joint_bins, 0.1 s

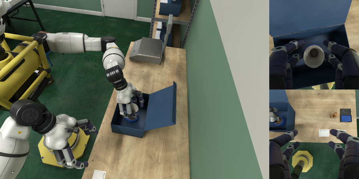R joints 92 49 -62 124 82 -104 157, 646 -298 270, 45 3 -89, 6 -100 0, 132, tips 29 -79 234, 29 79 235, -29 79 235, -29 -79 235. L joints 85 21 -74 93 -115 92 -33, 834 60 124, 41 -7 -91, -18 -98 -1, 72, tips 29 49 234, 29 -49 234, -29 -49 234, -29 49 235. Torso joints 574. Camera 916 -504 1061, -10 62 -78, 98 21 4

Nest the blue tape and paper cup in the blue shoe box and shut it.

128 128 128 128 128 128 128 167 128 128 128 128 128 128 128 128 128 128 128 128 127 128 127 128 127 127 128 92 128 128 128 128 128 128 128 128 128 128 128 128 128
